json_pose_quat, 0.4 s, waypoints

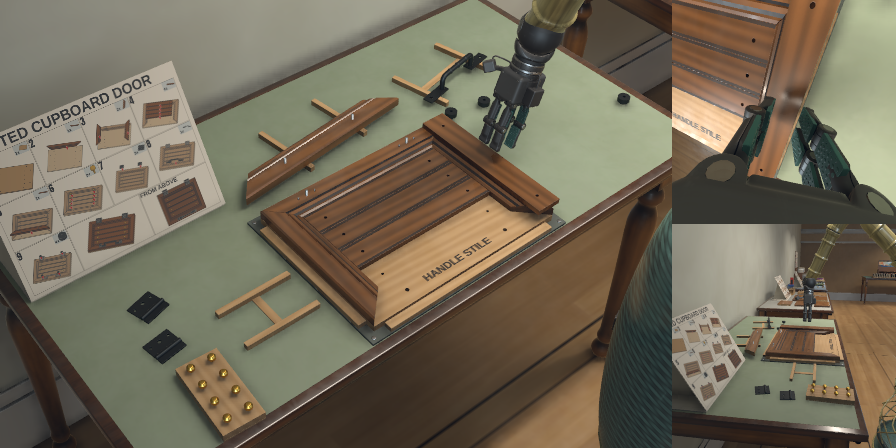R 638 -412 95, 7 30 -95, -22 -92 -31, 34. Base. Camera -38 1002 1361, 43 -56 -70, -79 -62 1
{"arm": {"position": [0.638, -0.412, 0.095], "rotation": [0.156, -0.981, 0.117, -0.019], "gripper": 0.034}, "base": [0.000, 0.000, 0.000]}

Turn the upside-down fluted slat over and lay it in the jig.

{"arm": {"position": [0.630, -0.439, 0.089], "rotation": [0.383, -0.916, 0.109, -0.047]}}
